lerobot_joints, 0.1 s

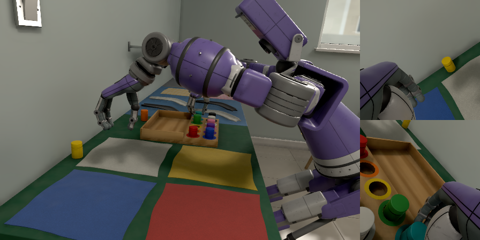R joints 130 63 -91 134 67 -62 44, 466 -126 59, 0 0 -100, 84 55 0, 27, tips 15 25 124, 21 67 125, 4 66 125, -12 62 122. L joints 146 76 -92 87 83 -71 17, 582 456 163, 0 0 -100, -100 -9 0, 39, tips 15 -20 124, 21 -74 125, 4 -74 125, -12 -75 122. Torso joints 236. Base. Camera 288 1063 385, 21 -93 -29, -97 -23 6
{"right_j1.pos": 130.4, "right_j2.pos": 63.4, "right_j3.pos": -90.8, "right_j4.pos": 134.4, "right_j5.pos": 67.2, "right_j6.pos": -61.9, "right_j7.pos": 44.2, "right_grip.pos": 28, "right_thumb_x.pos": 15.2, "right_thumb_y.pos": 24.7, "right_thumb_z.pos": 123.8, "right_index_x.pos": 20.9, "right_index_y.pos": 67.1, "right_index_z.pos": 125.3, "right_middle_x.pos": 3.9, "right_middle_y.pos": 66.5, "right_middle_z.pos": 124.5, "right_ring_x.pos": -12.4, "right_ring_y.pos": 62.2, "right_ring_z.pos": 121.9, "left_j1.pos": 146.2, "left_j2.pos": 75.8, "left_j3.pos": -91.9, "left_j4.pos": 86.8, "left_j5.pos": 83.2, "left_j6.pos": -70.6, "left_j7.pos": 17.0, "left_grip.pos": 41, "left_thumb_x.pos": 15.4, "left_thumb_y.pos": -19.5, "left_thumb_z.pos": 124.3, "left_index_x.pos": 20.8, "left_index_y.pos": -73.9, "left_index_z.pos": 125.4, "left_middle_x.pos": 3.8, "left_middle_y.pos": -73.8, "left_middle_z.pos": 125.2, "left_ring_x.pos": -12.4, "left_ring_y.pos": -74.6, "left_ring_z.pos": 122.1, "t1.pos": 236.1, "forward.pos": 0.0, "left.pos": 0.0, "turn_left.pos": 0.0}

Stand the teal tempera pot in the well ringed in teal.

{"right_j1.pos": 130.3, "right_j2.pos": 63.4, "right_j3.pos": -90.8, "right_j4.pos": 134.4, "right_j5.pos": 67.0, "right_j6.pos": -61.8, "right_j7.pos": 44.3, "right_grip.pos": 13, "right_thumb_x.pos": 16.2, "right_thumb_y.pos": 30.8, "right_thumb_z.pos": 122.8, "right_index_x.pos": 20.9, "right_index_y.pos": 63.1, "right_index_z.pos": 124.3, "right_middle_x.pos": 3.9, "right_middle_y.pos": 64.5, "right_middle_z.pos": 123.5, "right_ring_x.pos": -12.5, "right_ring_y.pos": 62.1, "right_ring_z.pos": 121.9, "left_j1.pos": 146.1, "left_j2.pos": 75.8, "left_j3.pos": -91.9, "left_j4.pos": 86.8, "left_j5.pos": 83.2, "left_j6.pos": -70.6, "left_j7.pos": 17.0, "left_grip.pos": 41, "left_thumb_x.pos": 15.5, "left_thumb_y.pos": -19.3, "left_thumb_z.pos": 124.3, "left_index_x.pos": 21.2, "left_index_y.pos": -73.9, "left_index_z.pos": 125.4, "left_middle_x.pos": 3.9, "left_middle_y.pos": -73.2, "left_middle_z.pos": 125.1, "left_ring_x.pos": -12.3, "left_ring_y.pos": -74.7, "left_ring_z.pos": 122.0, "t1.pos": 236.1, "forward.pos": 0.0, "left.pos": 0.0, "turn_left.pos": 0.0}
